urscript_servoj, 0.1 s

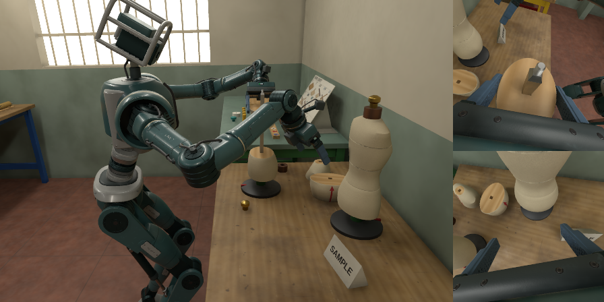R joints 66 69 -47 102 -104 80 17, 535 -379 285, 54 9 -84, 18 -98 1, 110. L joints 85 18 -63 75 -64 81 -48, 485 -55 349, -22 -73 -65, -96 28 1, 92. Torso joints 352. Base. Camera 75 -1185 651, 21 91 -37, 97 -24 -2
servoj([1.1547, 1.2121, -0.8194, 1.7772, -1.8230, 1.4000, 0.2990]) # right
rq_move(0) # right
servoj([1.4860, 0.3144, -1.1021, 1.3106, -1.1112, 1.4062, -0.8320]) # left
rq_move(43) # left
set_torso([0.352])
set_base([0.000, 0.000, 0.0000])

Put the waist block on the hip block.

servoj([1.1544, 1.2136, -0.8190, 1.7787, -1.8225, 1.3996, 0.2995]) # right
servoj([1.4105, 0.3352, -1.1275, 1.3539, -1.1458, 1.3578, -0.8661]) # left
rq_move(66) # left
